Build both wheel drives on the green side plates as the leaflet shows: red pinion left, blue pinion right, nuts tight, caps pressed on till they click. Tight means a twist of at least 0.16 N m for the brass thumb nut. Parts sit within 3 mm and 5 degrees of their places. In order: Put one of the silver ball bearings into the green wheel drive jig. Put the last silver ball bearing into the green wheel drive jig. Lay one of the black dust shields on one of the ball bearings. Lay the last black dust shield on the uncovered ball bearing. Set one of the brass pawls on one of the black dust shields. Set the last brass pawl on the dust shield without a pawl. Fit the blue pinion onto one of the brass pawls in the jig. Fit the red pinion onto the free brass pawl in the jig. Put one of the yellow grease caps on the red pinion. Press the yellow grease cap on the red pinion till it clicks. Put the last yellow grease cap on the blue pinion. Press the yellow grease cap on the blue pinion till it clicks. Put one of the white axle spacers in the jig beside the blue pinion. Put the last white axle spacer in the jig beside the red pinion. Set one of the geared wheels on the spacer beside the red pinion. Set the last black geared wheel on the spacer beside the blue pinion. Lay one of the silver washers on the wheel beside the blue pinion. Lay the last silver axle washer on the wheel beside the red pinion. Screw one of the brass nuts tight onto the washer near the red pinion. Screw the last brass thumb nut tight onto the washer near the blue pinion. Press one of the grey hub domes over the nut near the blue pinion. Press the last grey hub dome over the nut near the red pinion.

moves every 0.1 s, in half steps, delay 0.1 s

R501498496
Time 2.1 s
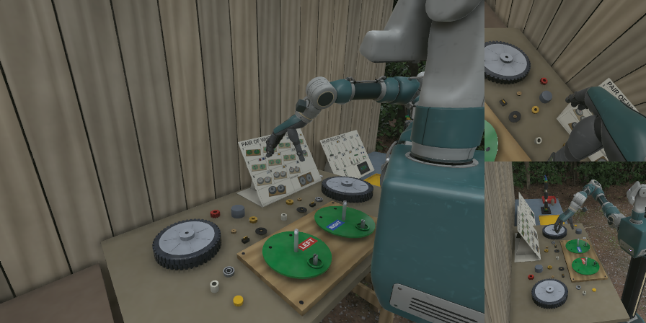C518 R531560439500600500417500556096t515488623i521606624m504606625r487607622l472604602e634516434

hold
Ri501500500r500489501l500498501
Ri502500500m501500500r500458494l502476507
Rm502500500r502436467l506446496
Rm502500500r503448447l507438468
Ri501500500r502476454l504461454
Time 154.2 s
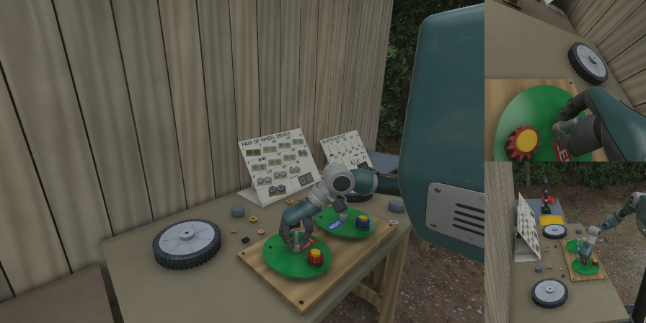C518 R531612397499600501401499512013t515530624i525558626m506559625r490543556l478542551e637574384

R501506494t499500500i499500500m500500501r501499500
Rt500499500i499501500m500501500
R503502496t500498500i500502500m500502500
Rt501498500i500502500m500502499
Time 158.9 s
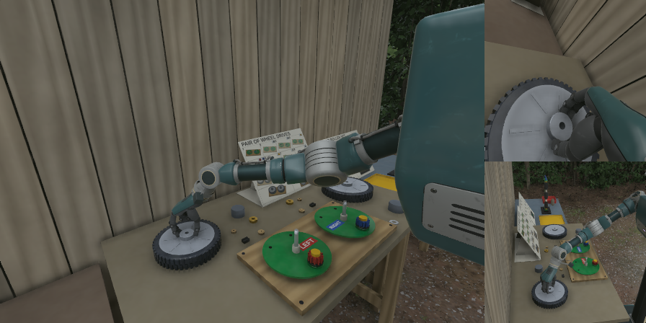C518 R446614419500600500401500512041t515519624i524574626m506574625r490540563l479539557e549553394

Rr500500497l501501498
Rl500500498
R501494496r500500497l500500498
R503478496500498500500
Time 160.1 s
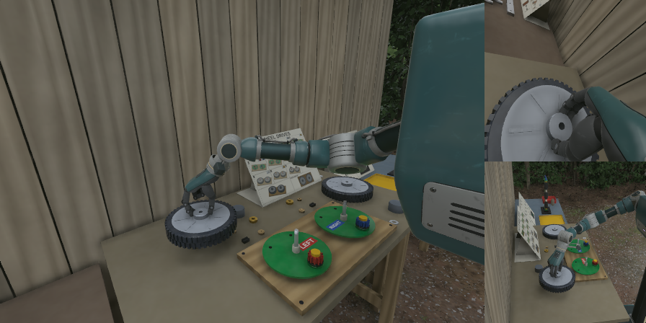C518 R466590413499600501400499503040t515518625i524574626m506573625r490542557l478541551e575554410

R609460470498492500500
R611468469498492498500
R614472467498492498500
R613476469500490500500
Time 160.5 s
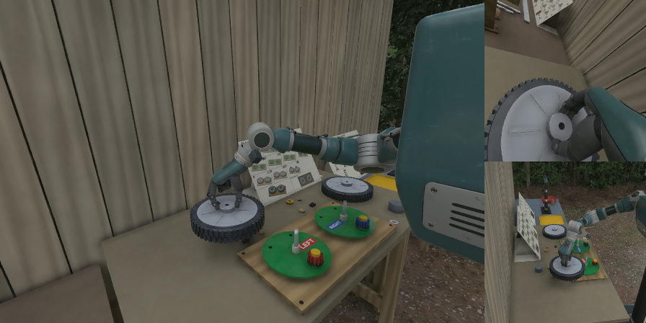C518 R486585409500600501400500498040t515518625i524574626m506573625r490543556l478542551e591555414

R615482467500490500500
R613486469500492500500
R614490467498492498500
R609496470498492498500
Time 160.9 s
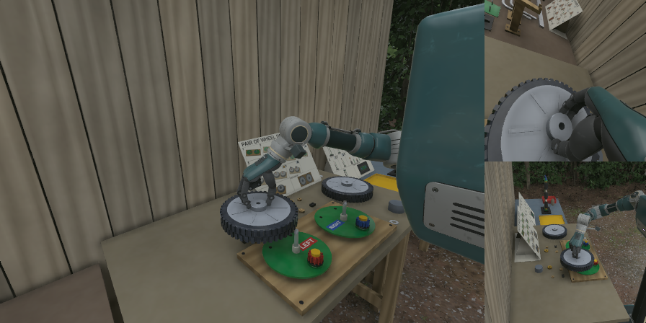C518 R509582403499600502400499492040t515518625i524574626m506573625r490543556l478542551e612553414

R603502472500492498500
R578508478500494500500
R551512485500494500500
R521510491
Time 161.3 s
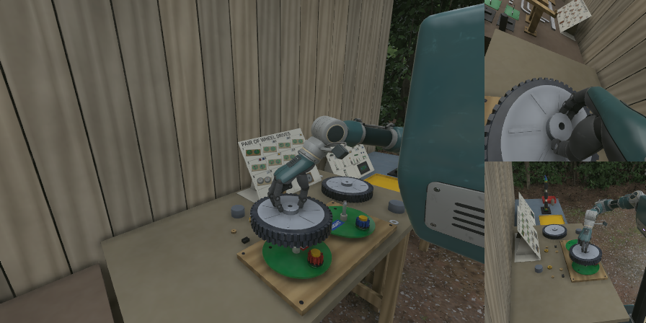C518 R530583397500600501401500487040t515518625i524574626m506573625r490543556l478542551e635547410

R506502497
hold
hold
hold
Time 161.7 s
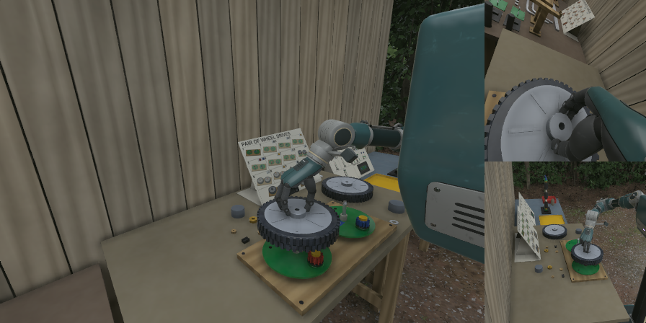C518 R532585397500600501401500485040t515518625i524574626m506573625r490543556l478542551e636547410

R499504496
R498516498
R499522496
R498520498
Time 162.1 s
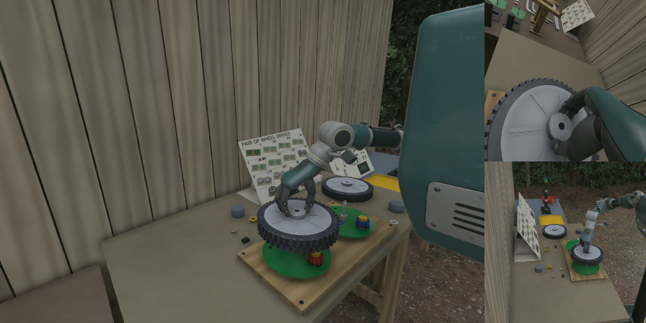C518 R531586397500600501401500485040t515518625i524574626m506573625r490543556l478542551e636547410

R501514496
R501512496
R501510496
R501514496t504532491
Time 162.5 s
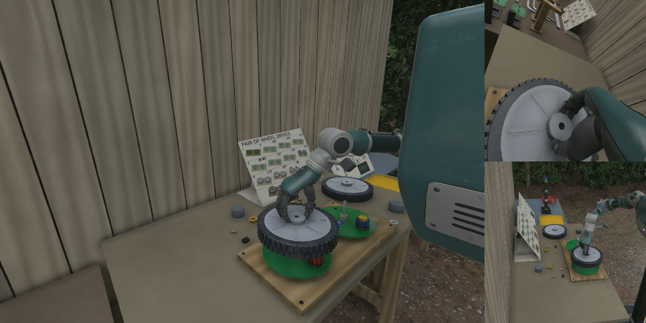C518 R531591397500600501401500486040t515518625i524574626m506573625r490543556l478542551e637549408

R500524498
R500536498
R501540496
R501536496
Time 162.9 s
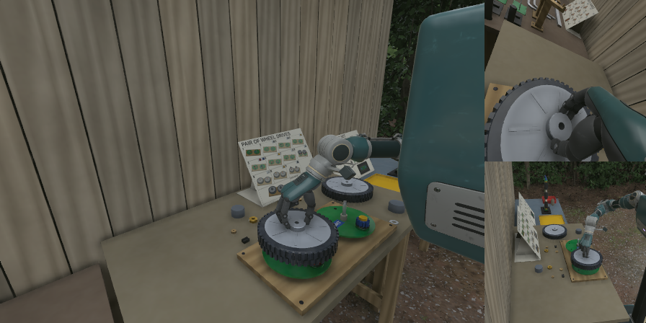C518 R531596397500600501401500486040t516518625i524574626m506572625r490543556l478542551e637551407

R501528496
R501518496
hold
R501500496
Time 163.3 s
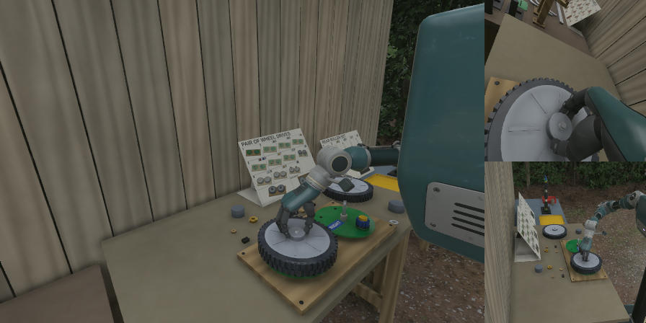C518 R531603397499600501401500486040t516518625i524574626m506572625r490543556l478542551e637553406

hold
hold
R501494496
R501500496t501517497i499491499m500492498
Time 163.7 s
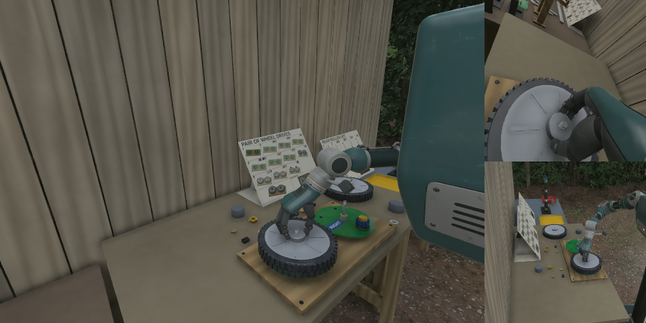C518 R531603397500600501401500486040t516518625i524574626m506573625r490543556l478542551e637553406

R501502496t500499500i500499500m500499500
Ri500501500m500501500
Rt500499500i500502500m500501500
Rt500499500i500502500m500502500
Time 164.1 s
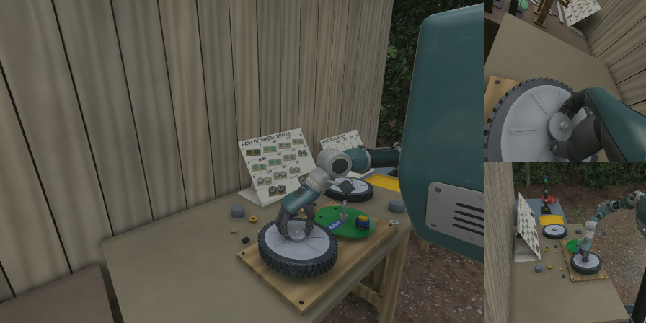C518 R531604397499600501401500486044t516516625i524575626m506574626r490543556l478542551e637553405

Rt501498500i500502500m500502500
R500494498500504498500t500492499i500507499m500509499r500498504l500500502
R502480502500510500500t500489499i500511499m500513499r500499503l500499503
R514468516500518500500t499492500m500510500r500498507l501498506
R531468541500524500500i500505500r500500504
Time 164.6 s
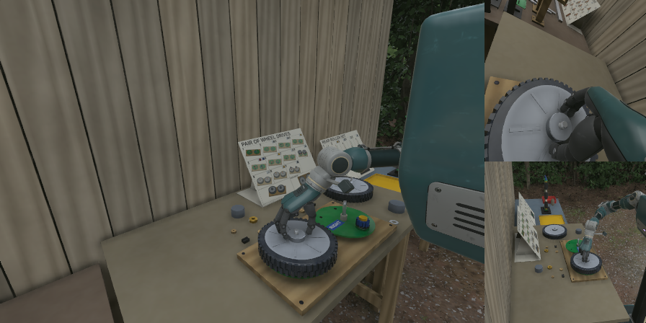C518 R532602397500600501401500488058t516510624i524582625m506583625r490542558l478541553e637553406

R548474563500528500500r500500504l500500503
R560482579500528500500r500500502l500500502
R567488586500528500500t500501500r500500502l500500502
R568492590500528500500l501499502
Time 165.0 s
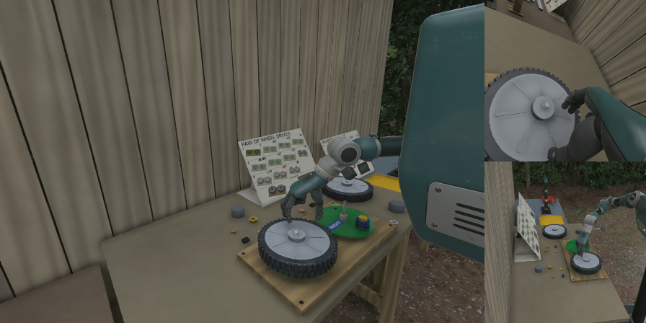C518 R542597411500600500400500509067t515506625i524587625m506588626r490541564l478540558e649541404

R568494590500528500500r500499501l500500501
R566496590502528500500r500499501l500500501
R567498588502528498500
R568500590500530498500r500500501
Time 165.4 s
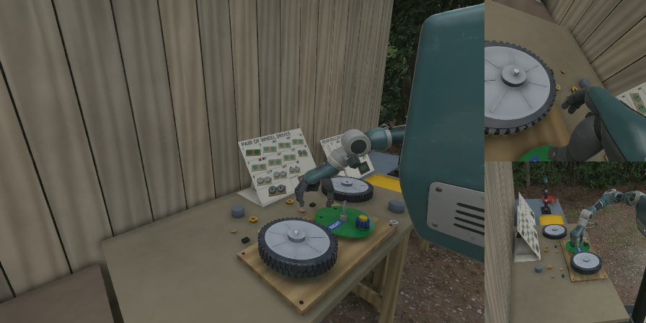C518 R555596429499600500404499528066t515506624i524587625m506588626r490540565l478539559e658530402

R568500590500530500500
R568502590500528500500
R567502588502528500500
R567504588502528500500
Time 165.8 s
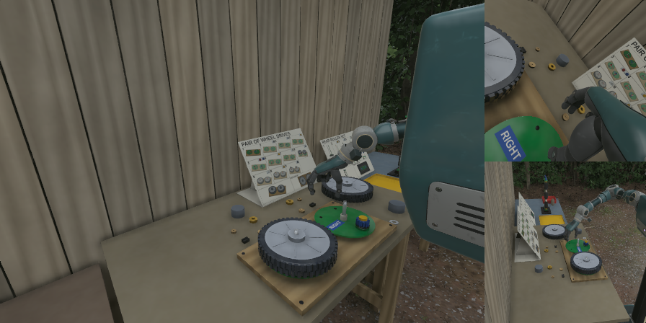C518 R567596445500600500410500544066t515506624i524587625m506588626r490541566l478539560e660525401

R567506588500528500500
R569506588500528498500
R566506590500528498500
R567508588502528500500
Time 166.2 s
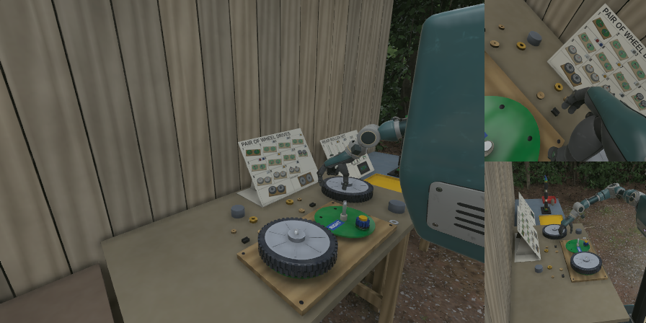C518 R582598466500600499422500563066t515506624i524587625m506588626r490541566l478539560e661524401

R565510588502528500500
R567510588502528500500e480522513
R567512588500530498500
R567514588500530498500
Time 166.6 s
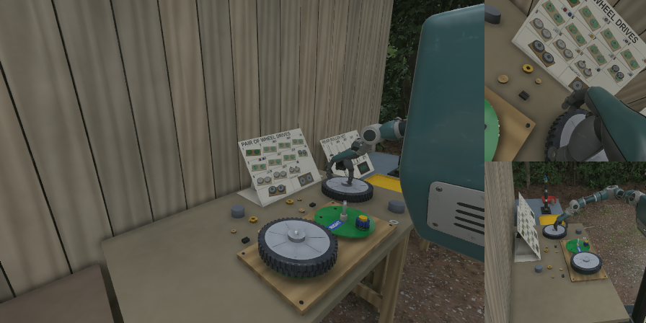C518 R594600482499600499434500575066t515506624i524587625m506588626r490541566l478539560e659527402

R565518584500528498500
R562520581502528500500
R551522568502526500500
R534524543502522498500
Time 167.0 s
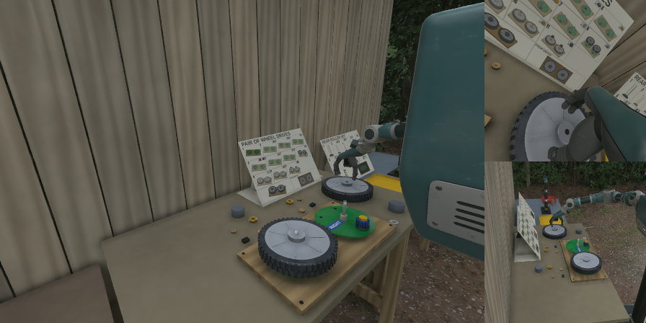C518 R607603500499600499450500587066t515506624i524587625m506588626r490541566l478539560e651534406

R517518523502516498500
R505508505
R500500498
hold
